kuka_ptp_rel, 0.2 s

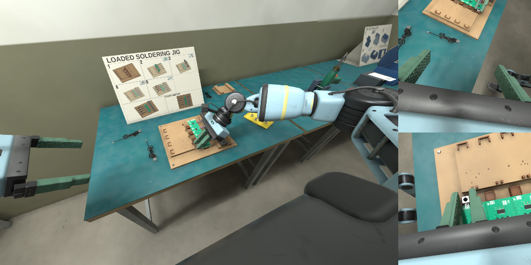R joints 117 53 -98 99 -58 50 -60, 526 -158 35, 0 68 -73, 100 0 0, 17. L joints 75 46 -21 122 -87 83 -19, 479 165 179, 21 -74 -64, -96 -27 0, 110. Torso joints 327. Base. Head -23 46. Camera 214 -31 448, 64 -27 -72, -38 -92 0

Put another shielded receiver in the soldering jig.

R: PTP_REL {A1 1.69, A2 1.36, A3 1.06, A4 0.70, A5 0.57, A6 2.04, A7 1.17}
